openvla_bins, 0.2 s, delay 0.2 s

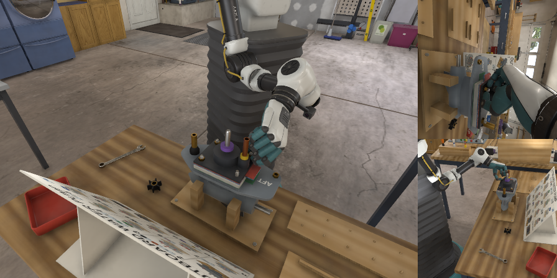R 91 40 549, -72 59 36, 12 61 -78, 5, tips 18 32 106, 18 61 107, 6 43 72, -10 40 64, -22 39 57. Base. Camera 562, 1 -79 -61

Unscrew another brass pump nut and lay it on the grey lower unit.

128 128 128 128 119 121 7 128 125 128 128 129 127 128 128 128 128 128 128 128 128 128 128 128 128
